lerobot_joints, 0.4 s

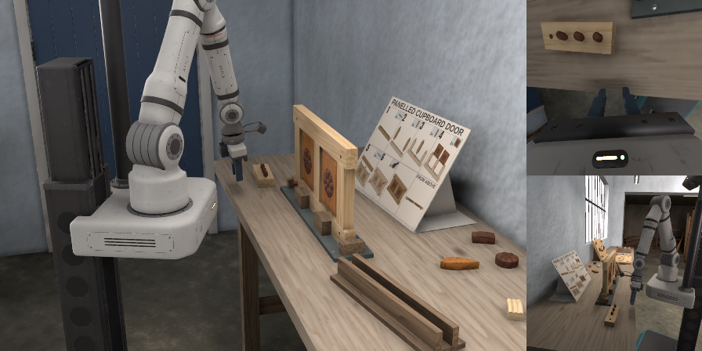R joints -69 25 137 53 6 -8, 189 390 59, 1 26 -96, 41 -88 -23, 30. Torso joints 499. Base. Camera 544 -1542 739, -13 93 -33, 99 13 -2
{"j1.pos": -69.1, "j2.pos": 25.2, "j3.pos": 136.8, "j4.pos": 53.2, "j5.pos": 5.9, "j6.pos": -7.5, "grip.pos": 27, "t1.pos": 499.0, "forward.pos": 0.0, "left.pos": 0.0, "turn_left.pos": 0.0}

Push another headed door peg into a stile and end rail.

{"j1.pos": -64.9, "j2.pos": 29.4, "j3.pos": 126.2, "j4.pos": 43.0, "j5.pos": 28.1, "j6.pos": 2.7, "grip.pos": 27, "t1.pos": 499.0, "forward.pos": 0.1, "left.pos": 0.0, "turn_left.pos": 0.0}
